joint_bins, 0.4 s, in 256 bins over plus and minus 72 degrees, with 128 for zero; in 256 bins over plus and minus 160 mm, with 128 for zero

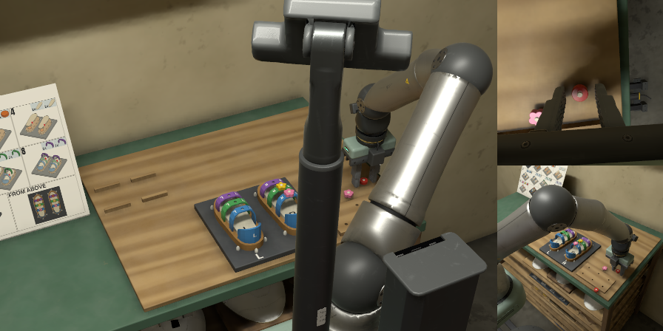R joints 67 47 43 104 135 -43 3, 475 -303 30, 7 -2 -100, -6 -100 1, 34. Torso joints 542. Base. Camera -688 532 1141, 72 -33 -61, -42 -91 -1

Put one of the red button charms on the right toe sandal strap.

128 128 128 128 128 128 128 0 128 128 128 128
